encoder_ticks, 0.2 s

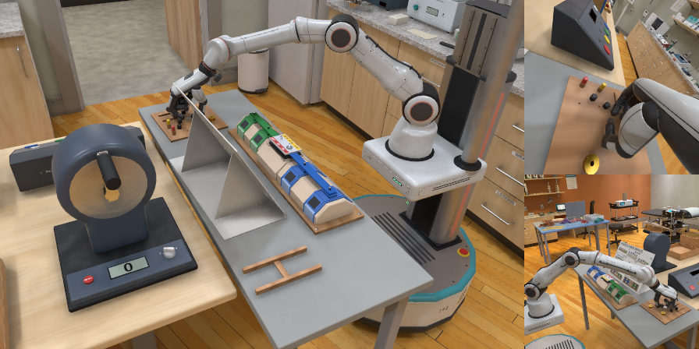R joints 37 47 62 7 43 -39, 745 -438 7, 1 1 -100, 94 -34 0, 7, tips 24 46 155, 25 88 157, 9 62 105, -14 57 94, -30 55 85. Torso joints 321. Base. Camera 1107 1013 825, -34 -73 -59, -91 41 2
2468,2585,2748,2124,2533,1606,7,24,46,155,25,88,157,9,62,105,-14,57,94,-30,55,85,321,0,0,2048

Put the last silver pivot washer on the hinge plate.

2468,2588,2746,2122,2535,1607,7,24,47,155,25,87,157,8,62,105,-14,57,94,-30,56,85,320,0,0,2048
